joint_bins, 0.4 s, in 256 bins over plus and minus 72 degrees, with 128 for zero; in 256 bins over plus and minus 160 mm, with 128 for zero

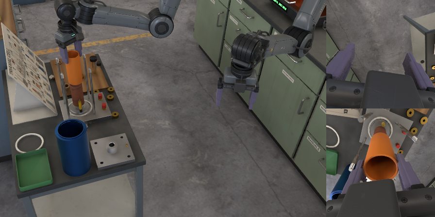R joints 7 12 75 95 -13 -108 60, 194 -680 309, 0 0 -100, -84 54 0, 58. L joints 24 -12 -38 89 13 -115 28, 460 -55 382, 0 0 -100, 0 -100 0, 94. Torso joints 634. Base. Camera 1417 -209 1191, -74 -6 -67, -11 99 4

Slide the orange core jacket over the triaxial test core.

127 127 128 124 128 133 128 134 128 128 128 128 128 128 128 255 128 128 128 128
